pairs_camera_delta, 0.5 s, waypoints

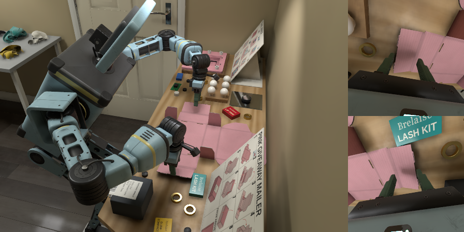R 5 190 1077, 5 70 71, -25 70 -67, 55. L 119 -76 1438, -4 89 45, -24 43 -87, 60. Base. Camera 844, 0 -80 -59

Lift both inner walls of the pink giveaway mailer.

R: position x=+4 y=+2 z=+20 rotation rx=+1.5 ry=+0.2 rz=-0.4 grip=-2 | L: position x=-4 y=+19 z=-4 rotation rx=-1.4 ry=-0.2 rz=+0.3 grip=-8 | base forward=+0 left=+0 turn_left=+0.0
